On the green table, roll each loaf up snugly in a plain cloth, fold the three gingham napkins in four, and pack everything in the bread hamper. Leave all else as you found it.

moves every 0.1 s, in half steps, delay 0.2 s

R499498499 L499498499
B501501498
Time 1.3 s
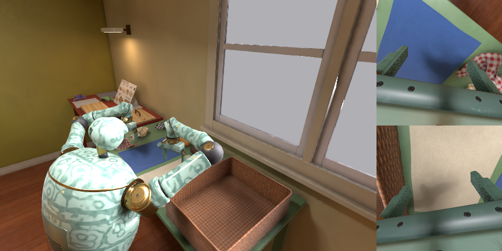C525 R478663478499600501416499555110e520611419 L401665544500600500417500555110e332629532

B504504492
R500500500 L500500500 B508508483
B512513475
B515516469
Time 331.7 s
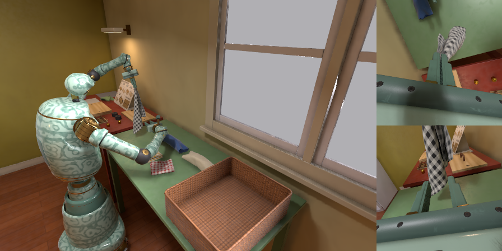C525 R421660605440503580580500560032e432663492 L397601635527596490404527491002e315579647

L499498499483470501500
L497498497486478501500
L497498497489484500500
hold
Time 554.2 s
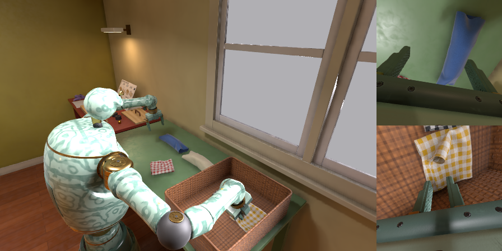C525 R558682408537589527571454553027e488621343 L439666591512599508579486559103e361618575

R529508510495500506491e530494533
R526512510495500506500
R526512510495500506500
R522520512496502507500
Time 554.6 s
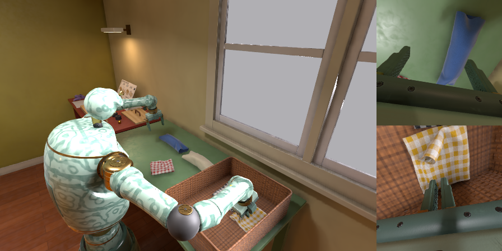C525 R565684410532592524573460555008e494621349 L439666591512599508580486559103e361618575

R519522512496502504500
R515526511496500504500
R512530508497498503492
R509530505497500503500
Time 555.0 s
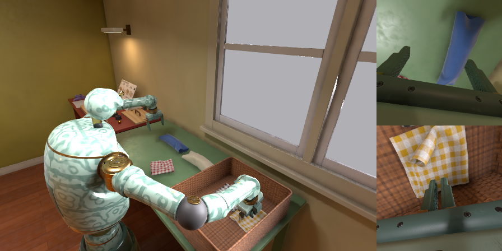C525 R570688413528594521576465555008e499621357 L439666591512599508579486559103e361618575

R505530507497500503500
R492522509
R478514509
R471506511
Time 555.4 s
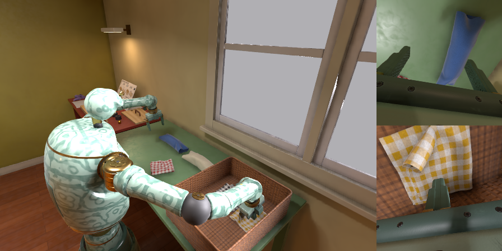C525 R572694415525595519576469557000e502623362 L439666591512599508580486559103e361618575

R467502513
R467502513
R467502513
R468504511
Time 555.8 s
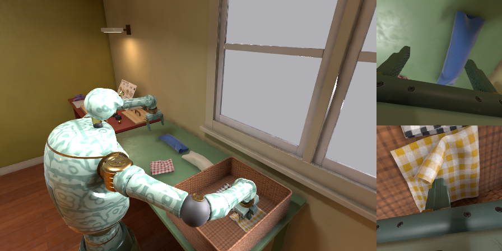C525 R567697417525595519576469557000e501624360 L439666591512599508580486559103e361618575

R468504511
R465504511
R464504510
R466502510
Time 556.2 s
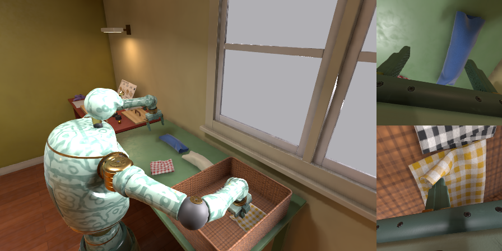C525 R560697420525595518576469557000e500624358 L439666591512599508580486559103e361618575

R466502510
R466502510
R466500510499500501510
R466494507499500504507
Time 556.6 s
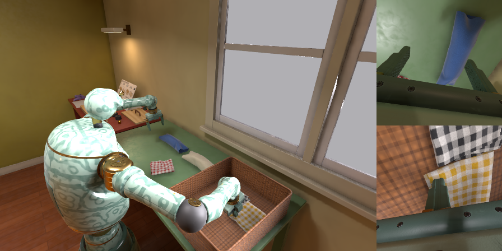C525 R552698422525595518576469557000e499624356 L439666591512599508580486559103e361618575

R471488506499500504505
R476480505497500503500
R480472504496500504504
R487466502
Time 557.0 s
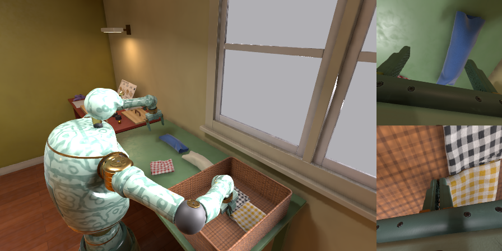C525 R545697424524596518577471557005e498623354 L439666591512599508580486559103e361618575

R492466500497500503500
R493466499497500503500
R494466500499500504503
R497472500
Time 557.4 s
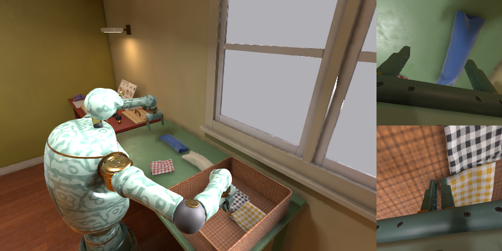C525 R542691424521596515577474557008e497622354 L439666591512599508580486559103e361618575

R500482500499500501500
hold
hold
R499500499
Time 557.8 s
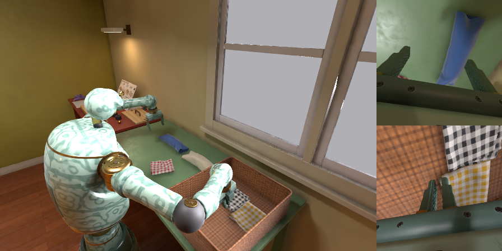C525 R542685424519597514578476558011e497620354 L439666591512599508580486559103e361618575

hold
R497494500500500500503
R494476503499498501500
R490454505496496504505
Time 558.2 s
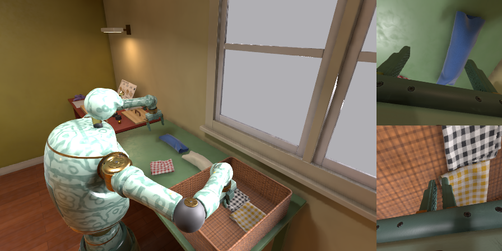C525 R542685424519597514578476558012e497620354 L439666591512599508580486559103e361618575

R485434511495492506500
R478422518492490506505
R467424530492486506500
R459434541492484506505e518466533
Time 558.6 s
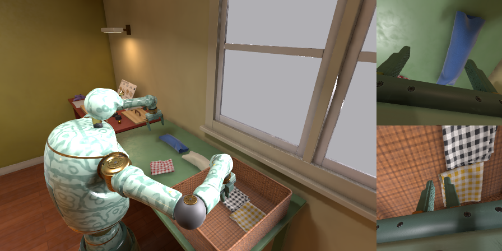C525 R539674426516598512576480562024e498618354 L439666591512599508579486559103e361618575

R454446550493482505500
R447456557493482505503
R443466562495482506500
R443470565496482504504
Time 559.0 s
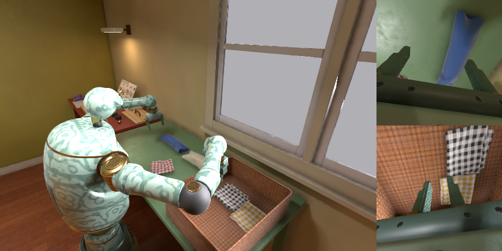C525 R530660435511599508568486572032e501611361 L439666591512599508580486559103e361618575

R443476565497482503500
R442482566497484503503
R443488568497484503500
R442494569496482502500
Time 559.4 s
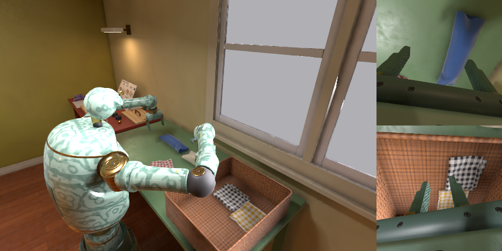C525 R517655449507600506558491581039e506607373 L439666591512599508580486559103e361618575

R442500569497480503500
R443504568497480503500
R443510568497480503500
R443514568500480503503
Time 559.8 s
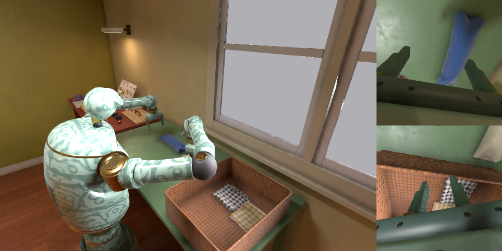C525 R505654465505600504547495588039e509604389 L439666591512599508580486559103e361618575

R446518567500480503500
R445520566499480501505
R445524566499480501500
R446526567499480501500
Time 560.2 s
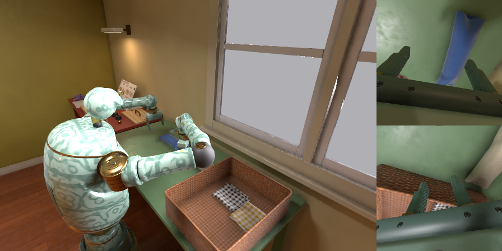C525 R493657480503600502533497594044e510604406 L439666591512599508580486559103e361618575

R448526566500480503500
R448528566500480503500
R449530564499480501500
R450530566499480501503
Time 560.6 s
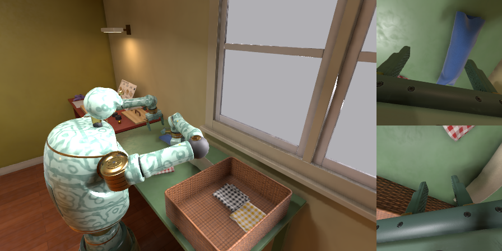C525 R481663494501600501518499598044e506606424 L439666591512599508579486559103e361618575

R450532566499480501500
R452536564500482500500
R454542561499486499500
R459544560499486499500
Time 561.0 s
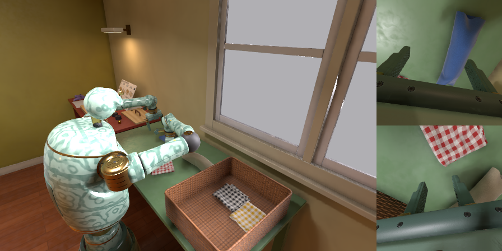C525 R470670509500600499503501600047e499610441 L439666591512599508579486559103e361618575

R459548557499486499500
R459552557500486500500
R461556557500486500500
R465554552499488499500
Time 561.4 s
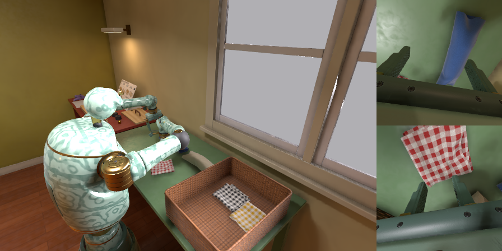C525 R460681522500600496493504600047e487615455 L439666591512599508580486559103e361618575

R473542541499490499500
R483530528500494500500
R493516513
R499504504501498499500
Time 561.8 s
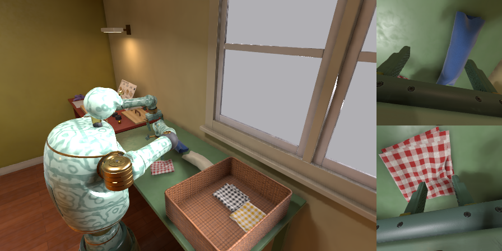C525 R453691532501600495484505599047e473623466 L439666591512599508579486559103e361618575

R500498500
hold
R501500499
R501510499
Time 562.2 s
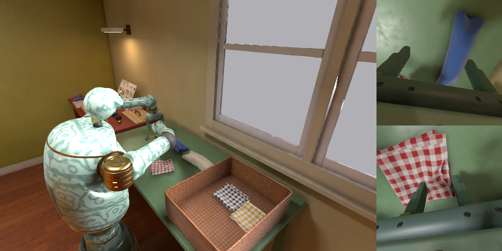C525 R453693533501600495483505598047e471624467 L439666591512599508580486559103e361618575

R501520501
R501530501
R501534501501500501500
R503528503
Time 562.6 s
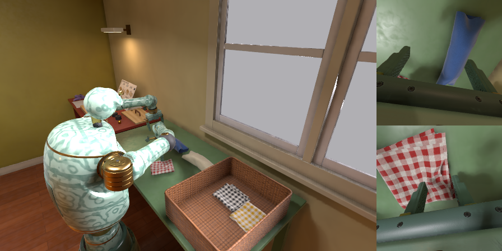C525 R453696533501600495483505598047e470626467 L439666591512599508579486559103e361618575

R501520501
R500510500
hold
hold
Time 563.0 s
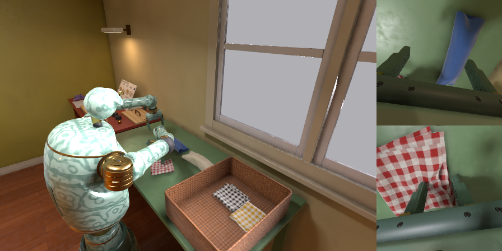C525 R454702534500600495483505599047e469630468 L439666591512599508580486559103e361618575

hold
R500504500
R500512500
R499514499
R500510497
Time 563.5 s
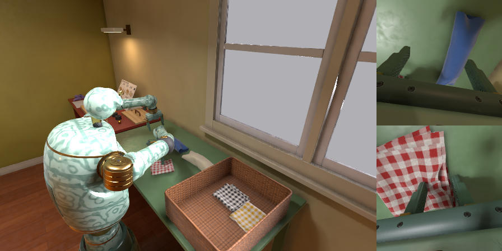C525 R454703534500600496483504599047e469630468 L439666591512599508579486559103e361618575

R500508497
hold
hold
R500506497
hold
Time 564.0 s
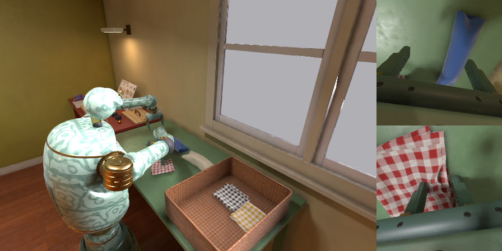C525 R454704534500600496483504599047e469631467 L439666591512599508579486559103e361618575

hold
R500506497499500499492
R501506493
R501506490497500500484
R501506490
R502506491499500499490
R502506489499500499490
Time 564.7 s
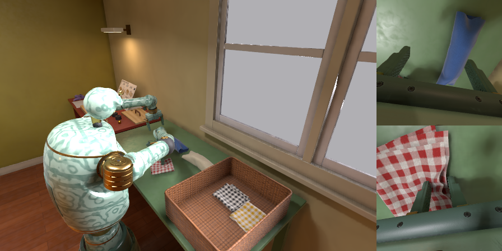C525 R454703533500600496483504599031e469631467 L439666591512599508579486559103e361618575

R502506491499500499492
R502506491
R501506490500500500493
R501506490
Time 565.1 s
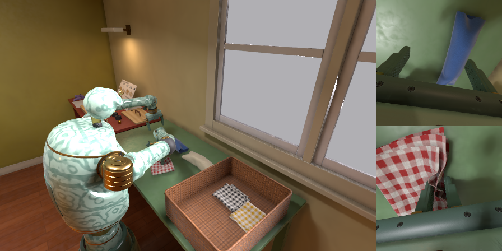C525 R454703532501600495483506598014e470631467 L439666591512599508579486559103e361618575

R501506490
R502506489497500500500
hold
hold
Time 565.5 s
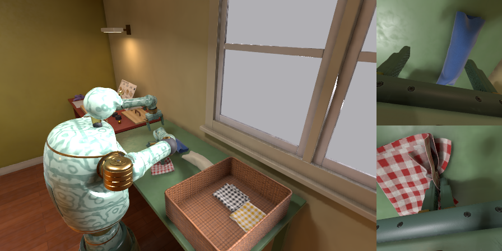C525 R454703530501600495484505598006e472630466 L439666591512599508579486559103e361618575

hold
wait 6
R501506496499500499497
hold
hold
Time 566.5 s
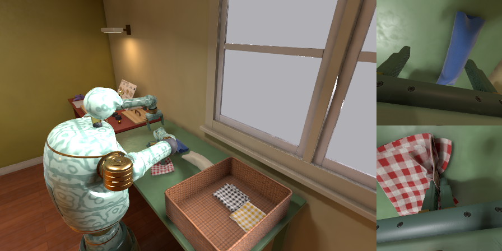C525 R454703530501600494483506598006e472630465 L439666591512599508579486559103e361618575

hold
R500506497500500500497
hold
hold
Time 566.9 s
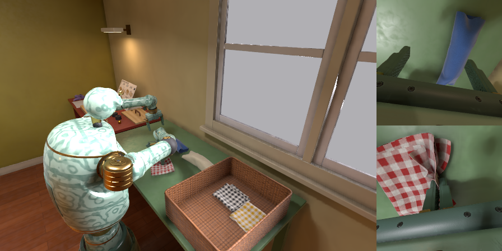C525 R454703529501600493483507598003e472630466 L439666591512599508579486559103e361618575

hold
R500492497
R500484497
R501474496
R501464490
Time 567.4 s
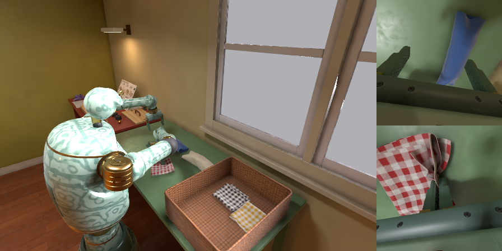C525 R454702529501600493483507598003e473630465 L439666591512599508580486559103e361618575

R502458489
R502460489
R501462487
R501462487
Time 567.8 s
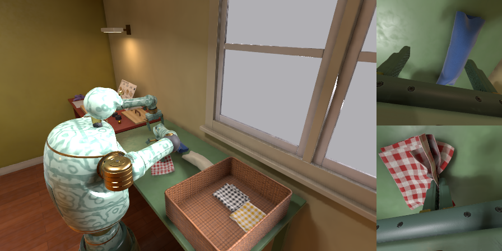C525 R455695527501600494483506598003e476625464 L439666591512599508580486559103e361618575

R502462486
R502462486
R501470487
R501480490
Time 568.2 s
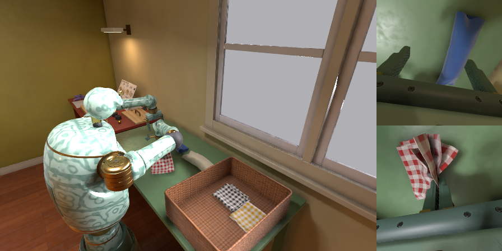C525 R455686525501600494483506598003e479619462 L439666591512599508579486559103e361618575

R500490494
hold
hold
hold
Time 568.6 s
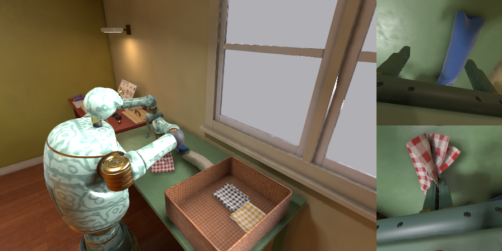C525 R455683523501600493483507598003e481616461 L439666591512599508579486559103e361618575

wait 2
R500496497500502500500
R500484492
R499468486501504499500
R502452477500506497500
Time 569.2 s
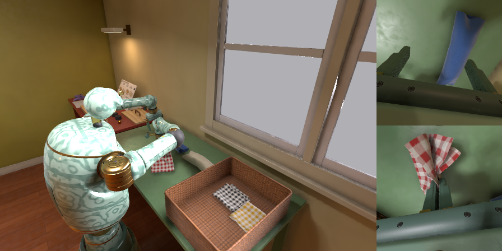C525 R455682523501600493484507598003e481616460 L439666591512599508580486559103e361618575

R503442473500508497500
R507438471501508499500
R512438473501510499500
R516438474503512497500e521468471
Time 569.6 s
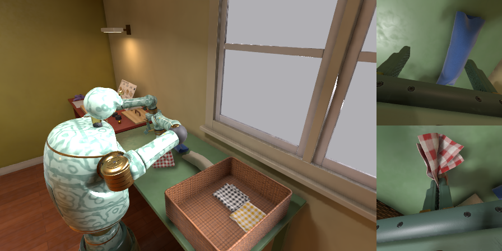C525 R456672518503600494489506599003e485609457 L439666591512599508580486559103e361618575

R520440475504514496500
R523442478507518495500
R526442480508520497500
R530442482507518498500
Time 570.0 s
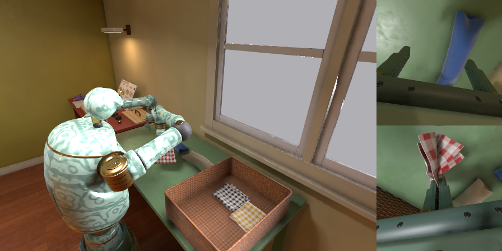C525 R460658513505600497498503600003e489602451 L439666591512599508580486559103e361618575

R535444483508518497500
R537448483508520497500
R542452481508520497500
R547458478510522495500
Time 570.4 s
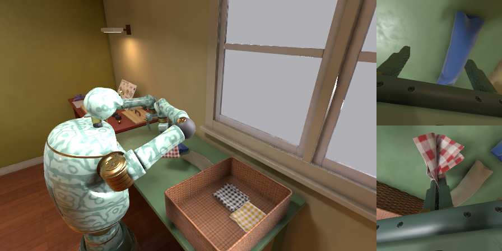C525 R467646509507600503512496599003e493594443 L439666591512599508580486559103e361618575

R551464474510522495500
R553470472507522495500
R555474472506520497500
R558476472506518497500
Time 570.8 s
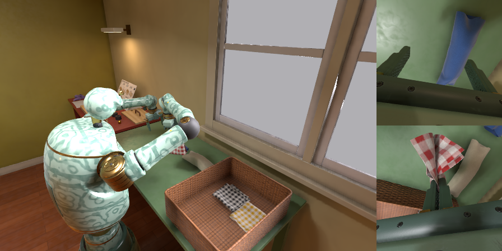C525 R477638504510599509528489595003e497590433 L439666591512599508580486559103e361618575

R560478473506518497500
R560480473506518497500
R558482472506518497500
R561484472506518497500
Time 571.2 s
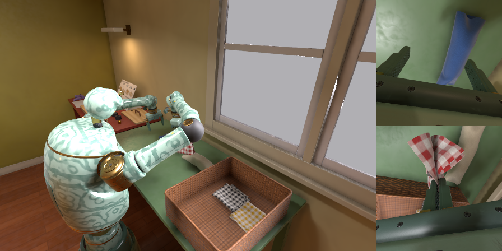C525 R490633498514598511541484590003e501588424 L439666591512599508580486559103e361618575

R561486472506518497500e513506463
R561488472506518497500e513510463
R561490472506518497500
R561494472506518497500
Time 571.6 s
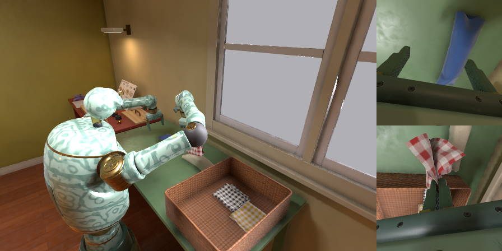C525 R504630492517598513552480583003e503588415 L439666591512599508579486559103e361618575

R560496473506516497500
R560498471506514497500
R561498469506510497500
R560500471506508497500
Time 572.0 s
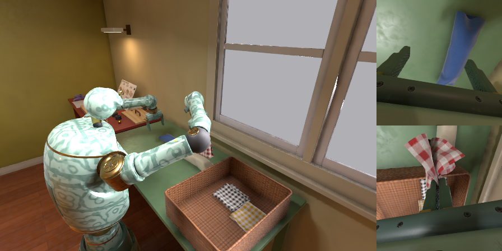C525 R517629486520597515562475575003e505589408 L439666591512599508580486559103e361618575

R560500471506508497500
R561502469504510498500
R559502468504510498500
R558502469506508497500
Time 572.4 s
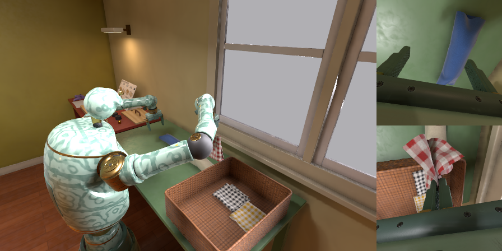C525 R531629480523596518566471570003e507592401 L439666591512599508579486559103e361618575

R560500471506508497500
R560500471506508497500
R560502471506510497500
R560504473506510497500
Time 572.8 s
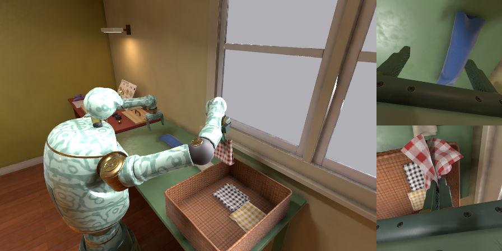C525 R544629473525595520570468564003e507594396 L439666591512599508579486559103e361618575

R561508475506510497500
R560514479507508495500
R556524483505508494500
R546540488505504494500
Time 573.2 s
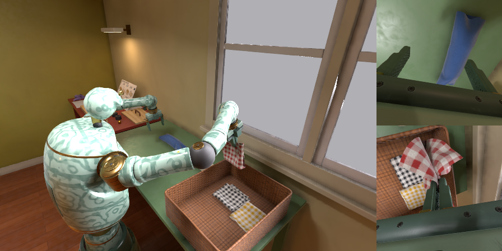C525 R557631468528593522574464558003e508597394 L439666591512599508579486559103e361618575

R534552493505502494500
R527558495505500494500
R521558498503500494500
R514546499501500496500
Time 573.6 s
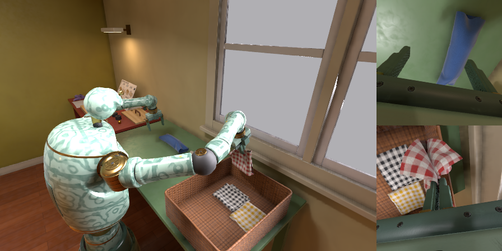C525 R567641466532591525574459554003e509602393 L440666591512599508580486559103e361618575

R508530500503500497500
R503514500
hold
R499498499
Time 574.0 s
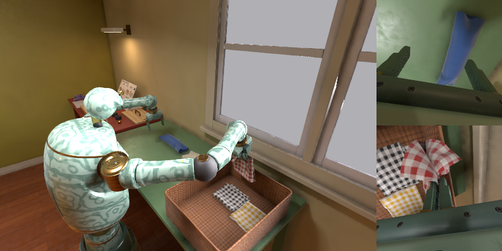C525 R570650466535590526572457554003e510608392 L440666591512599508580486559103e361618575

hold
hold
hold
hold
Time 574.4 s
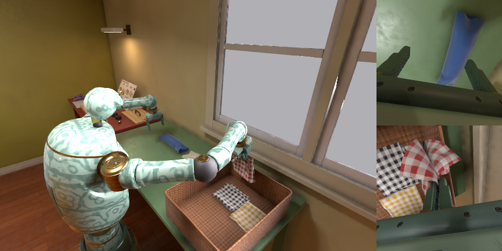C525 R570650466535590526572456553003e510609392 L439666591512599508579486559103e361618575

hold
hold
hold
hold
